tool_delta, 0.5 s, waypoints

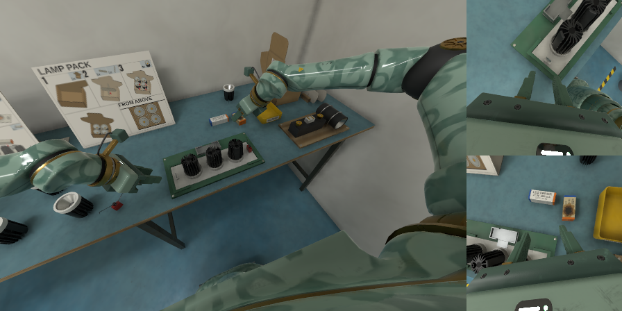R 29 376 494, -42 82 39, 69 0 73, 58. L -243 404 238, 31 86 41, 80 0 -60, 35. Base. Camera 499, 0 79 61, 100 0 0

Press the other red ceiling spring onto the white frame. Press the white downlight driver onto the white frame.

R500501501500500500500 L501500501500500500500 B541412650
